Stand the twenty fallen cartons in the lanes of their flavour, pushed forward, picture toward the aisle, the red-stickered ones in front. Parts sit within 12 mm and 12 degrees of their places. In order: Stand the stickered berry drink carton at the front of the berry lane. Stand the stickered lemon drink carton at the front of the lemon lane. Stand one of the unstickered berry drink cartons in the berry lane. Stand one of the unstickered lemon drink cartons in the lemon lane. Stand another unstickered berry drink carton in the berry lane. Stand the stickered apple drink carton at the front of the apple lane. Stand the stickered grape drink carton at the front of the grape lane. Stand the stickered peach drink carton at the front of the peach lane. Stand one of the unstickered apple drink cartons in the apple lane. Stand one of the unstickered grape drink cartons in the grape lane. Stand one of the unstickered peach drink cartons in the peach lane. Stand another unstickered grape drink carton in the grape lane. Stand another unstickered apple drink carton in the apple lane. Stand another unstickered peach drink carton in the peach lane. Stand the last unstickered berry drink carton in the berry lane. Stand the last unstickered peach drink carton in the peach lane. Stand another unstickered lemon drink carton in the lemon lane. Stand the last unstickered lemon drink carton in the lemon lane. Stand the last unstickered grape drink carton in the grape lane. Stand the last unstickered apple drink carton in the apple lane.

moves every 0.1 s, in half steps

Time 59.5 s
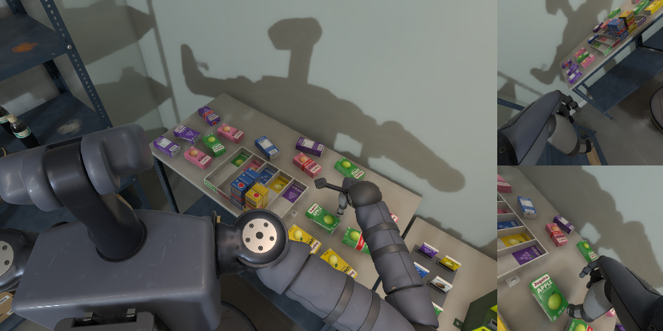C550 R570698372496600502536500593038t515511625i515583625m506544574r490540566l478539560e569652268 L357677381500600500431500428036t515489624i515417625m506457574r490460566l478461559e309642293

R576538417493516482500e449496438
R559540409490514482500e453464440
R550540418491512483500e469426455
R548536437493508485500e487420479
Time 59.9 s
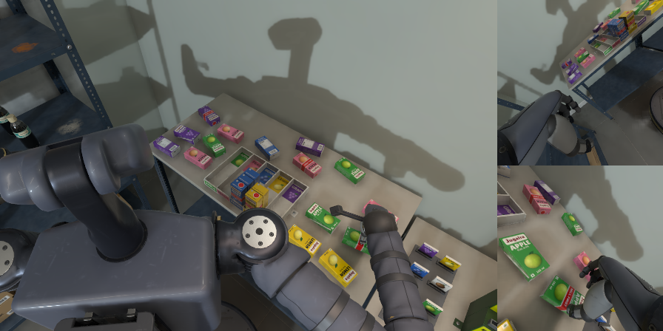C550 R585706354509600496546500589038t515511625i515583625m506544574r490540566l478539560e560644255 L357677381500600500431500428036t515489624i515417625m506457574r490460566l478461559e309642293

R534532463493504487500e503448500
R520526483494502492500e509472508
R508516494e507486507
R503506500499500499500
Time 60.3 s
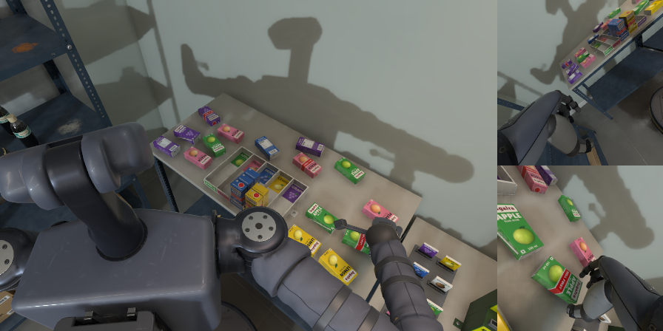C550 R591712348515599492548500588038t515511625i515583625m506544574r490540566l478539560e561636256 L357677381500600500431500428036t515489624i515417625m506457574r490460566l478461559e309641293

R500500500
hold
R500500500
R499508501
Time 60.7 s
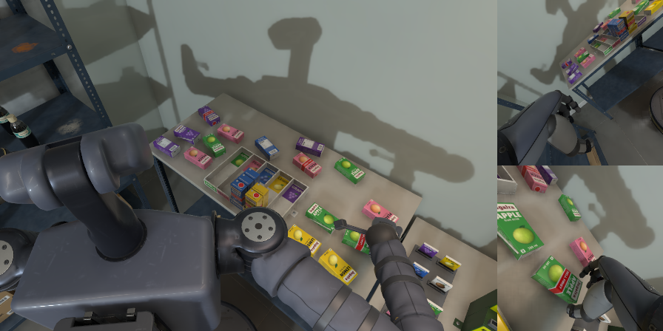C550 R591712348515598492548500588038t515511625i515583625m506544574r490540566l478539560e561636256 L356677381500600500431500428036t515489624i515417625m506457574r490460566l478461559e309641293

R499514501t500506500i500495500e506500506
R501516501t500507500e510490510
R501516501i500495500e509494508
R501512499t500504500i500495500e506492506
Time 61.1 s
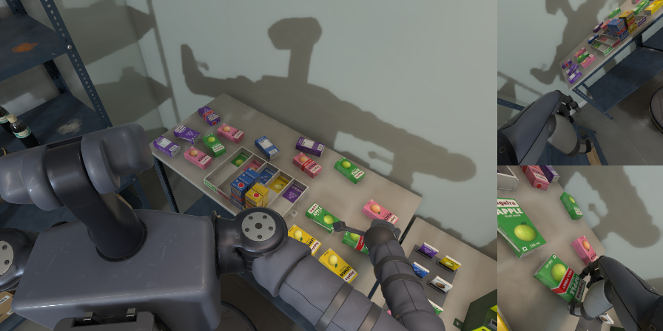C550 R591715348515598491548500588029t515516625i515578625m506544574r490540566l478539560e563635258 L357677381500600500431500428036t515489624i515417625m506457574r490460566l478461559e309642293

R500506500t500503500i500495500e506488506
R500502500t500504500i500501500e504490504
Rt501503499i501497500l501500499
Rt501507499i501493499m500500497r500500497l501500497
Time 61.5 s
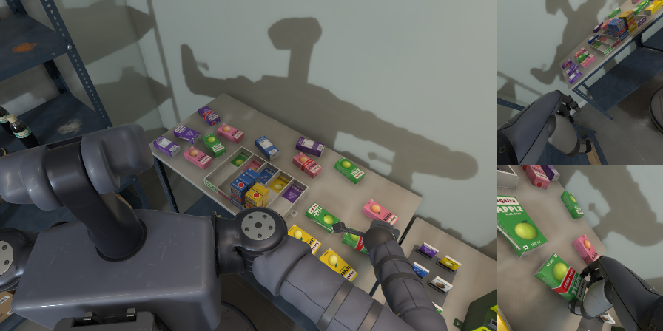C550 R591716348515598492548500588027t515518624i515577625m506544574r490540566l479539559e564634259 L356677381500600500431500428036t515489624i515417625m506457574r490460566l478461559e309642293

R500502500t501505499
R499498501t500507499i500492499m500500497r500500497
R494478503504500504500m500500497r500500497l501500497
R487452507507500510500m500500497
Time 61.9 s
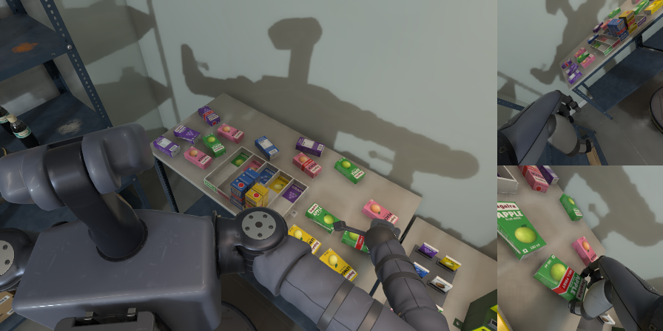C550 R590713349513599493548500588026t515518624i515576625m506544570r490540562l479539556e563632258 L357677381500600500431500428036t515489624i515417625m506457574r490460566l478461559e309642293

R477430511509500517500m500500497r500500497
R466416517510498518500m500500497r500500497l500501498e483430500
R452406529511492520500e480430503
R438404540511484523500m500500497r500501498e483434506
